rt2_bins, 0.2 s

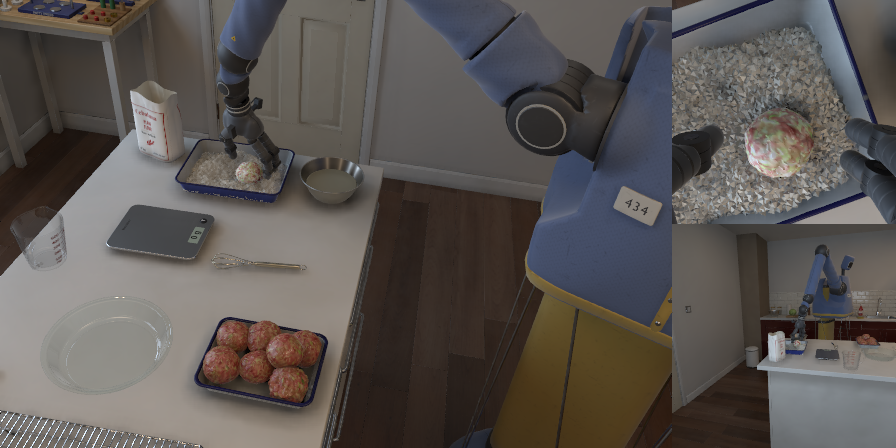R 22 -963 981, -24 -2 -97, -2 100 -1, 103, tips 0 -64 177, 15 62 178, -15 62 178. Base. Camera 1088 -60 1890, -67 -40 -62, -55 83 6

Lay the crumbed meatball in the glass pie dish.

0 128 128 128 127 170 152 81 128 128 128 128 128 128 128 128 128 128 128 128
